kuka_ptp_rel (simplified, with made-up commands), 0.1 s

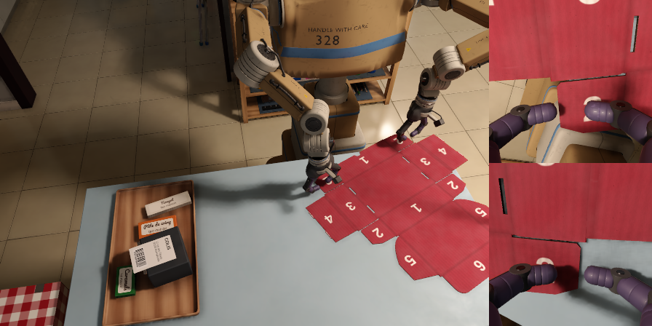R joints 98 10 -129 79 -46 20 -131, 427 -133 12, -7 16 -98, 41 -90 -18, 24, tips 0 -20 130, 0 20 131. L joints 97 31 -125 130 -52 -20 -66, 279 191 12, 7 -15 -99, 40 -90 17, 24, tips 0 21 130, 0 -20 131. Torso joints 489. Base. Camera 1178 -392 1054, -65 2 -76, 11 99 -7

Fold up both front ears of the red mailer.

R: PTP_REL {A1 -0.51, A2 -0.45, A3 0.05, A4 -0.48, A5 0.11, A6 -0.08, A7 0.15}
R: GRIP(23.8)
L: PTP_REL {A1 -0.62, A2 -0.57, A3 0.06, A4 -0.70, A5 0.18, A6 -0.23, A7 -0.11}
L: GRIP(24.0)
